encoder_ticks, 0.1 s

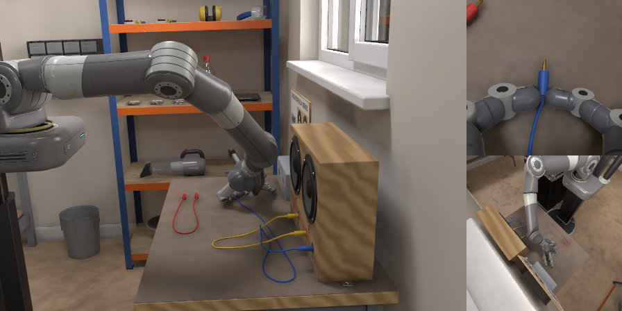R joints 22 81 48 84 -26 49 -35, 579 283 9, -24 64 -72, 88 47 12, 5, tips 0 -16 157, 30 126 156, 0 12 160, -30 127 155. Torso joints 834. Camera 500 -1142 537, 5 96 -26, 100 -6 -3
2301,2975,2599,3006,1756,2602,1647,5,0,-16,157,30,126,156,0,12,160,-30,127,155,834

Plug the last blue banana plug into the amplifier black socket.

2301,2978,2598,3005,1755,2601,1646,0,0,-3,149,30,127,156,0,-11,145,-30,126,156,834
